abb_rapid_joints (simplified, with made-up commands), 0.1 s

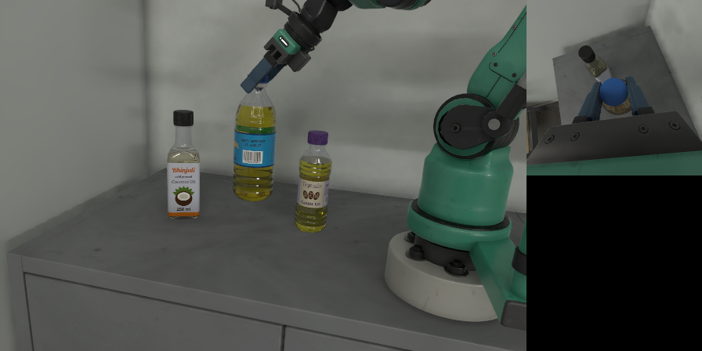R joints 35 -24 99 22 53 145, 294 -140 220, 66 -9 -74, -13 -99 0, 31. Camera 113 517 274, 23 -93 -29, -97 -25 5
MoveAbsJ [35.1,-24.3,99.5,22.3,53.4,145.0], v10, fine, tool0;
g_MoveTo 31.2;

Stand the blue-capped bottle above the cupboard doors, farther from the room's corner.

MoveAbsJ [34.7,-25.3,98.8,23.5,54.1,142.9], v50, fine, tool0;
g_MoveTo 0.3;
